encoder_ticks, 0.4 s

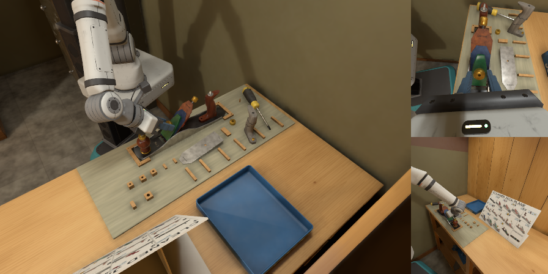R joints 44 23 111 41 74 32, 458 -185 899, 22 67 -71, 98 -19 12, 34. Torso joints 367. Camera 893 -594 1510, -38 54 -75, 81 58 1
2546,2314,3312,2517,2890,2413,34,367

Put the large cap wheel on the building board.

2547,2314,3312,2519,2890,3066,34,367
